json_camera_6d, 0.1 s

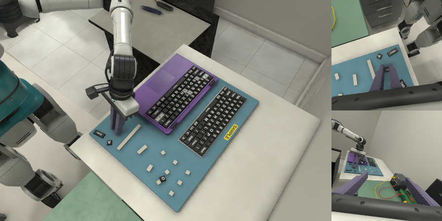R -414 255 372, 94 -18 30, 35 61 -71, 128. L -168 61 759, -23 67 71, -65 -65 40, 16. Base. Camera 1559, -2 -51 -86
{"right": {"position": [-0.414, 0.255, 0.372], "rotation": [0.058, -0.770, -0.635, 0.346, 0.612, -0.711], "gripper": 0.128}, "left": {"position": [-0.168, 0.061, 0.759], "rotation": [-0.728, 0.365, -0.580, -0.646, -0.649, 0.403], "gripper": 0.016}, "base": [0.000, 0.000, 0.000]}

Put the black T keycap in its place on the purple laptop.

{"right": {"position": [-0.414, 0.255, 0.372], "rotation": [0.058, -0.770, -0.635, 0.346, 0.612, -0.711], "gripper": 0.128}, "left": {"position": [-0.168, 0.048, 0.738], "rotation": [-0.712, 0.381, -0.590, -0.666, -0.634, 0.394], "gripper": 0.014}, "base": [0.000, 0.000, 0.000]}
